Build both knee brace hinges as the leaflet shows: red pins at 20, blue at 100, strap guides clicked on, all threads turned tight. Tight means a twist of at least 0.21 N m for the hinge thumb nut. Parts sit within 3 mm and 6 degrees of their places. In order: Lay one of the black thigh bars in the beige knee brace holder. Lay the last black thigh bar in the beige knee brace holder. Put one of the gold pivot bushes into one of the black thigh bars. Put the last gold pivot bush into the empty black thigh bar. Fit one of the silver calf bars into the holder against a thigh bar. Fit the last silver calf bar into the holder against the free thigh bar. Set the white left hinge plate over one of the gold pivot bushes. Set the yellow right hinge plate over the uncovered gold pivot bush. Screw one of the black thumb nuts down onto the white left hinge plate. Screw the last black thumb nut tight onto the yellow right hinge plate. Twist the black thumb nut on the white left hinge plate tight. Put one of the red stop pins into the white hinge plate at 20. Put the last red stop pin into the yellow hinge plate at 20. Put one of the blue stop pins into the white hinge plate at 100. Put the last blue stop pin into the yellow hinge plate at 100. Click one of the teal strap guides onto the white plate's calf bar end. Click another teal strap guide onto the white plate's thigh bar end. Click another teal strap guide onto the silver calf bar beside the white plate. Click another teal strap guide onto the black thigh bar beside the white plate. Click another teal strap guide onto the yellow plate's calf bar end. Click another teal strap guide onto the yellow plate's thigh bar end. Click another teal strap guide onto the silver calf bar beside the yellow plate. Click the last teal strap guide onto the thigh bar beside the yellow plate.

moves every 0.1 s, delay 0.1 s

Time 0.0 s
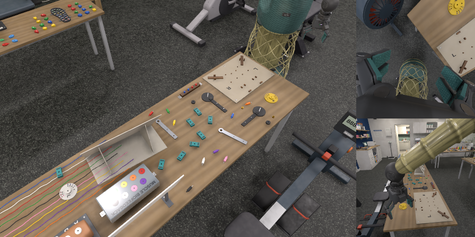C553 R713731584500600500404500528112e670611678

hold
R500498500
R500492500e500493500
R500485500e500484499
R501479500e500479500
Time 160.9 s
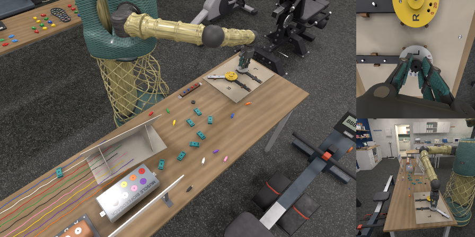C553 R620792594500600500468500595024e544682517

R499500500500553500500
R500500500500552500500e502490508
R500500500499552500500
R500500500500552501500e501490508
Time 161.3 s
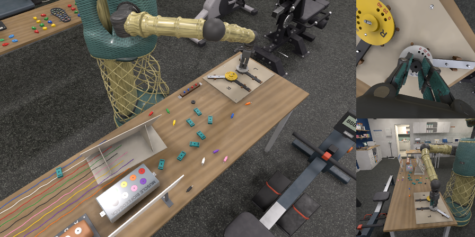C553 R620792594500600500545500589024e545675521

R500500500500552500500e501490508
R500500500499552500500
R500500501499552501500e502488513
R500500501500552501500
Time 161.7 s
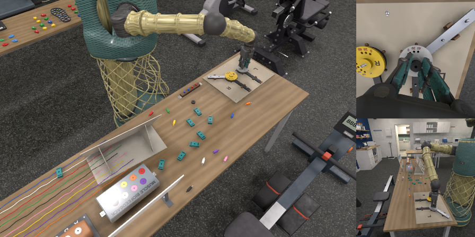C553 R620792594500600500595500531024e546670525

R500500500500553500500e501487512
R500500500500553500500
R500500500499554501500e501487516
R500501501499554501500
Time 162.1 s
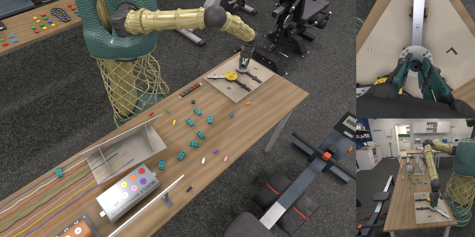C553 R620792594500600500588500453024e546664530

R500501500500555500500e500485517
R500501500500555500500
R500501500500555500500e500485521
R500501500499555500500
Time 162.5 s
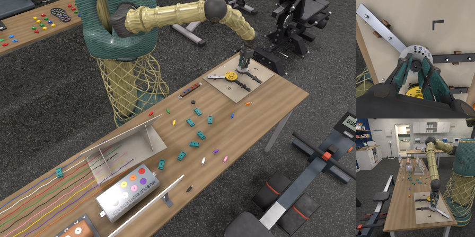C553 R620792594500600500524500403024e546657539

R501501500499554500500e500487525
R500501499499554500500
R500501499500555500500
R500501500500555500500
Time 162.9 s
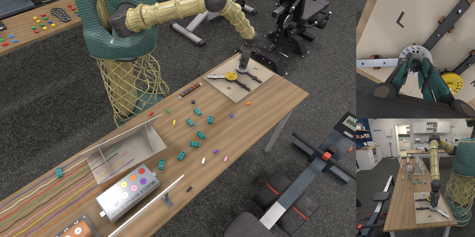C553 R620792594500600500444500417024e546651549

R500501500499554501500e498490528
R500501500499555501500
R500502500499555500500
R499502500499555500500e497493533
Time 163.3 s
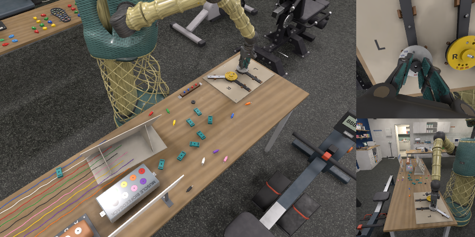C553 R620792594500600501401500486024e546646562

R499502500499554500500
R499502500499538500500
R499502500499515500500
hold
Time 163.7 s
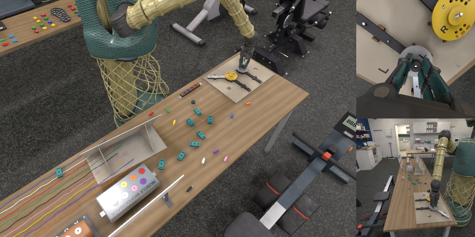C553 R620792594500600500413500549024e544643574

R499501500500500500500
R499501500500500500510
R499502500500500501508
hold
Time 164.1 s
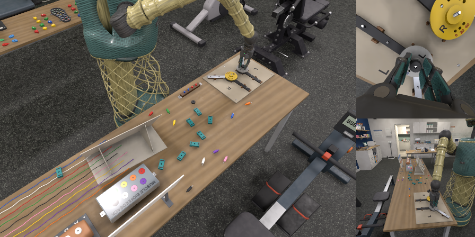C553 R620793594500600500413500550035e544643575

R500500501500484500500
R500499501500461499500e503503477
R500499500500449500500
R500500499500446500500
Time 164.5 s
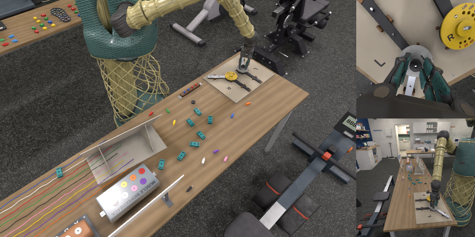C553 R620793594500600500401500514032e545644571

R500500500501445500500e503509466
R500499501501445500500
R500500500500446500500e502512468
R500500500500446500500
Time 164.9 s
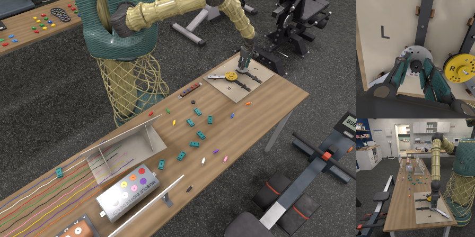C553 R620793594500600500423500436032e546647557

R500500500500445500500
R500500500501445500500e501515472
R500499500501446500500
R500500499500446500500e500517474
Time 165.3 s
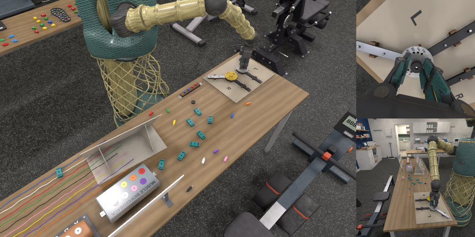C553 R620793594500600500495500400032e546653545

R500500500500445500500
R499500501500446500500
R500499501501446500500e500516481
R500500501501445500500
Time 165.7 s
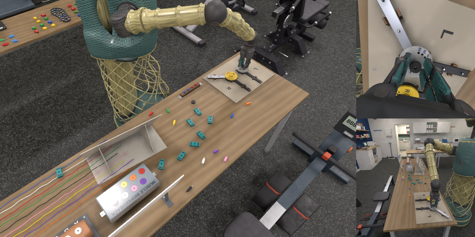C553 R620792594500600500571500429032e546660535

R500501500500446500500e499517483
R499500500500447500500
R500500500500448500500
R500500500500448499500e499513488
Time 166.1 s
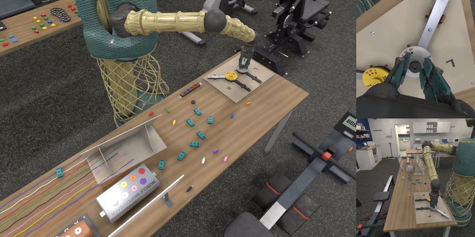C553 R620793594500600500600500503032e546667528

R500500500501448500500
R500500500501448500500
R500500500500448500500e499512491
R500499501500448500500
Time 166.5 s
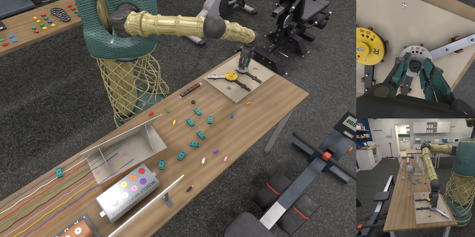C553 R620793594500600500568500574032e545673523

R500500501500448500500e498512491
R499501500500448500500
R500500500500448500500e498513491
R500499500501448500500e497519487
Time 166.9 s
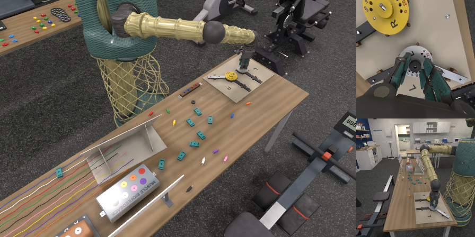C553 R620793594500600500495500600032e545678520

R500500501501453500486e496528484
R500500500500471499500
R500500500500494500500
R500501501500522500500e503479512
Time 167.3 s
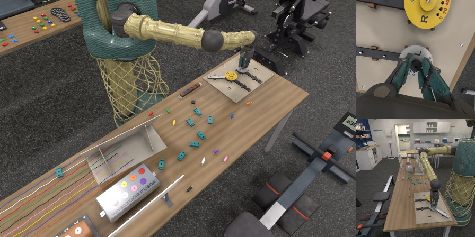C553 R620793594500600500444500583024e544686515

R500501501499543500500
R500501500499551500493
R500501500500552500504e501488507
R499501500499552500500
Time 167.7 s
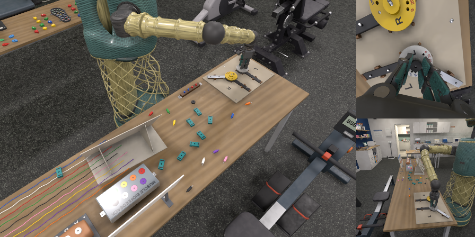C553 R620793594500600501503499600024e545678519

R499501500499552500500e501490507
R500501500499552500500
R500501500500552501500
R500501500500552501500e502489511
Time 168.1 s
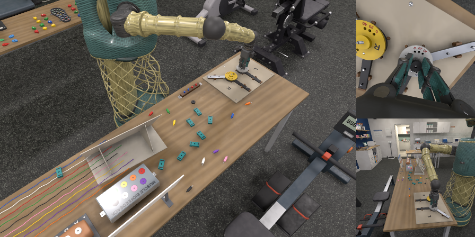C553 R620793594500600500573499568024e545673522

R500501501499553501500e501490510
R500501501499553501500
R500501501499552500500e502488514
R500501501499553500500
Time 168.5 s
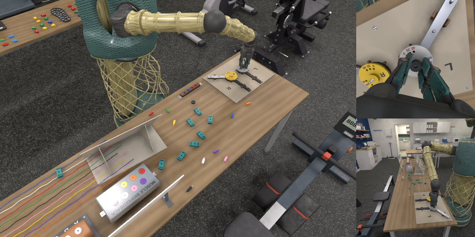C553 R620793594500600500600500495024e546668527

R500501500500554501500
R500501500500555501500e501487516
R500501500500555501500
R500501500500556501500
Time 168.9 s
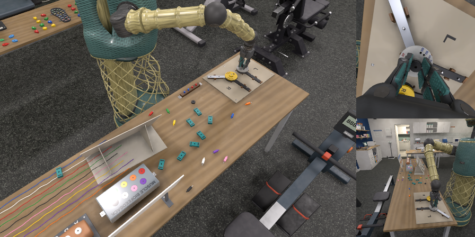C553 R620793594500600500565500424025e546661533

R500501499500556500500e500485520
R499501499499556500500
R499501499499557501500e500486525
R499501499499558501500
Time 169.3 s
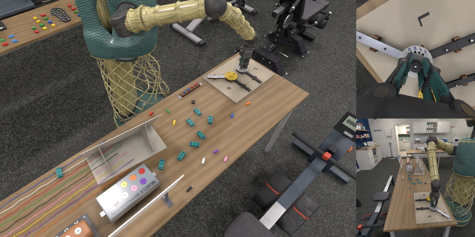C553 R620793594500600501490501400024e546655542

R499502499499559501500
R499502499499559500500e499487531
R501502498499558501490
R500502499500556501500
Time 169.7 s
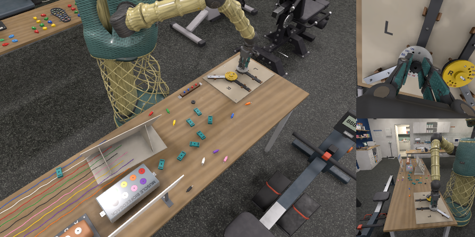C553 R620793594500600500419500442025e546649554

R499502498499557500500e498492532
R499502499499557500500
R499502500499556501500
R499502499499545501500
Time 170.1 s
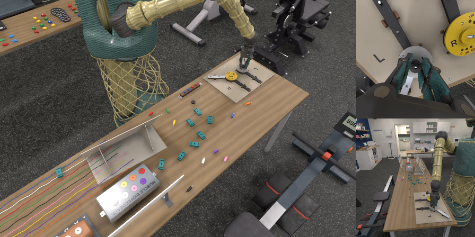C553 R620793594500600500402500521025e545645567

R499502500499522501504
R499502499
hold
hold
